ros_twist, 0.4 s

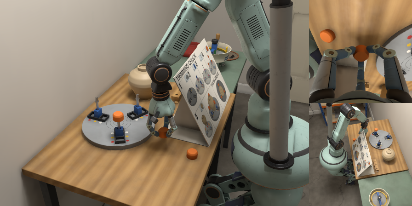R 276 175 72, -7 -4 -100, 91 -41 -5, 31, tips 0 -21 145, 21 13 146, -21 14 145. Base. Camera -48 1036 766, 33 -78 -53, -92 -39 0

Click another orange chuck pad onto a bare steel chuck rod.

twist: {linear: {x: 0.197, y: -0.021, z: 0.114}, angular: {x: 0.00, y: 0.00, z: 0.00}}
gripper: {position: 0.028}
thumb: {thumb_x: 0.000, thumb_y: 0.000, thumb_z: 0.000}
index: {index_x: 0.000, index_y: 0.000, index_z: 0.000}
middle: {middle_x: 0.000, middle_y: 0.000, middle_z: 0.000}
cmd_vel: {linear: {x: 0.000, y: 0.000}, angular: {z: 0.000}}
